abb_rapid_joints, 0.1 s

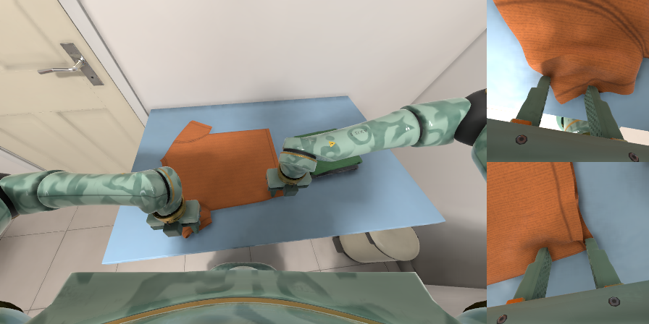R joints 97 32 -116 122 -131 81 -114, 372 -121 15, 1 0 -100, 8 -100 0, 41. L joints 64 48 -88 139 100 -110 132, 257 161 16, -16 -2 -99, 10 -100 0, 42. Torso joints 285. Base. Head 0 56. Camera 158 0 508, 56 0 -83, 0 -100 0
T_ROB_R: MoveAbsJ [97.0,32.4,-116.1,121.7,-131.0,80.7,-114.4], vmax, fine, tool0;
T_ROB_R: g_MoveTo 41.5;
T_ROB_L: MoveAbsJ [63.9,47.9,-88.3,139.2,100.4,-110.1,131.6], vmax, fine, tool0;
T_ROB_L: g_MoveTo 41.6;
Set_torso [284.5];
Set_base [0.0,0.0,0.0];
Set_head [0.0,56.0];

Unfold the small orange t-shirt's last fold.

T_ROB_R: MoveAbsJ [97.3,33.2,-116.5,122.1,-131.1,80.4,-114.9], vmax, fine, tool0;
T_ROB_R: g_MoveTo 50.5;
T_ROB_L: MoveAbsJ [63.8,47.9,-88.2,138.7,100.8,-109.9,131.1], vmax, fine, tool0;
T_ROB_L: g_MoveTo 49.6;
Set_head [0.1,56.0];
